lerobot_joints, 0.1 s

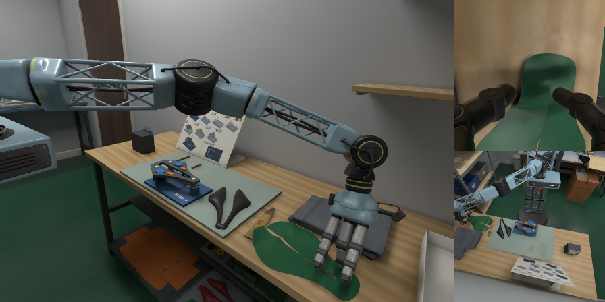R joints 33 87 -61 46 50 71 122, 542 -751 53, -26 -10 -96, -95 21 23, 44, tips 0 -29 176, 30 124 158, 0 39 178, -30 125 157. Torso joints 583. Base. Camera -36 -726 514, 79 50 -36, 55 -84 4
{"j1.pos": 33.3, "j2.pos": 87.4, "j3.pos": -61.4, "j4.pos": 45.5, "j5.pos": 50.3, "j6.pos": 71.2, "j7.pos": 122.2, "grip.pos": 29, "thumb_x.pos": 0.0, "thumb_y.pos": -28.6, "thumb_z.pos": 176.3, "index_x.pos": 30.3, "index_y.pos": 124.0, "index_z.pos": 157.7, "middle_x.pos": 0.0, "middle_y.pos": 38.6, "middle_z.pos": 178.1, "ring_x.pos": -30.3, "ring_y.pos": 125.0, "ring_z.pos": 156.7, "t1.pos": 583.2, "forward.pos": 0.0, "left.pos": 0.0, "turn_left.pos": 0.0}

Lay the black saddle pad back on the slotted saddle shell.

{"j1.pos": 33.2, "j2.pos": 83.2, "j3.pos": -57.9, "j4.pos": 51.3, "j5.pos": 53.2, "j6.pos": 68.5, "j7.pos": 115.0, "grip.pos": 29, "thumb_x.pos": 0.0, "thumb_y.pos": -29.2, "thumb_z.pos": 176.4, "index_x.pos": 30.3, "index_y.pos": 125.3, "index_z.pos": 156.5, "middle_x.pos": 0.0, "middle_y.pos": 38.7, "middle_z.pos": 178.0, "ring_x.pos": -30.3, "ring_y.pos": 127.3, "ring_z.pos": 154.3, "t1.pos": 583.1, "forward.pos": 0.0, "left.pos": 0.0, "turn_left.pos": 0.0}
